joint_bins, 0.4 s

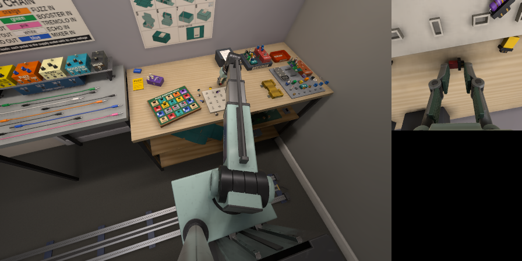R joints 22 85 141 123 11 -73 -19, 777 -252 26, 26 10 -96, 8 99 12, 24. Torso joints 687. Base. Camera 18 152 790, 47 -13 -87, -27 -96 0

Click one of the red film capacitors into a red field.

128 128 128 128 128 128 128 103 128 128 128 128
